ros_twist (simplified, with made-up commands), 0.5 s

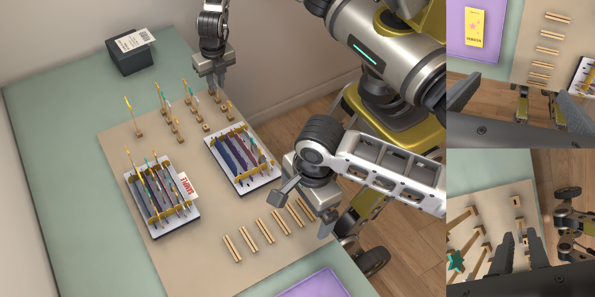R 336 -304 78, 0 0 -100, -100 0 0, 20. L 404 207 221, 0 0 -100, -2 -100 0, 110. Base. Camera 684 481 920, -24 -55 -80, -88 47 -6

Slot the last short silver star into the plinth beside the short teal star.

right_twist: {linear: {x: 0.001, y: 0.000, z: -0.005}, angular: {x: 0.00, y: 0.00, z: 0.00}}
right_gripper: {position: 0.000}
left_twist: {linear: {x: 0.000, y: 0.000, z: 0.000}, angular: {x: 0.00, y: 0.00, z: 0.00}}
left_gripper: {position: 0.110}
cmd_vel: {linear: {x: 0.000, y: 0.000}, angular: {z: 0.000}}
